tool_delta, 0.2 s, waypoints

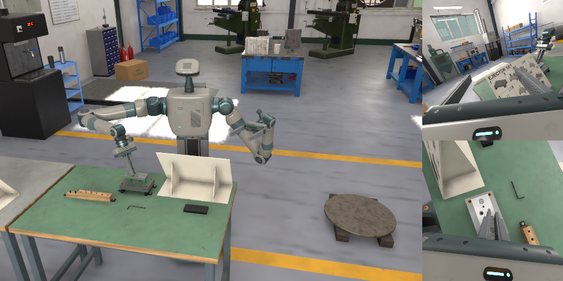R -462 1029 1690, 31 91 -28, -65 -1 -76, 11. L 163 818 1733, -72 7 -69, -68 13 72, 128. Base. Camera 2002, 0 44 90, 100 1 0

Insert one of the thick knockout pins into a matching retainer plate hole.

R497500505500500500512 L500500500 B500500500
